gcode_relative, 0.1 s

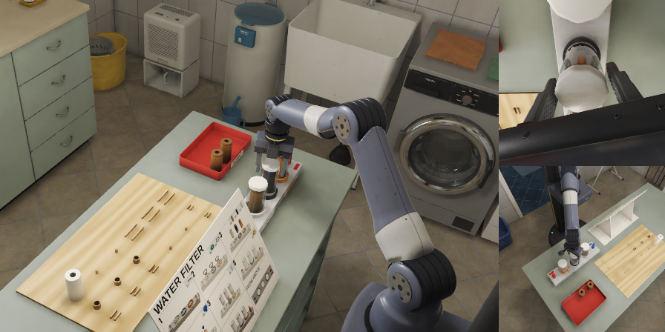R 545 -350 130, 0 0 -100, -96 -27 0, 64. Base. Camera 155 884 1198, 27 -72 -64, -90 -43 10

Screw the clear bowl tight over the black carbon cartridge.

G91 G1 X-0.3 Y-0.5 Z0.3 A0.0 B0.0 C11.8 S64.1
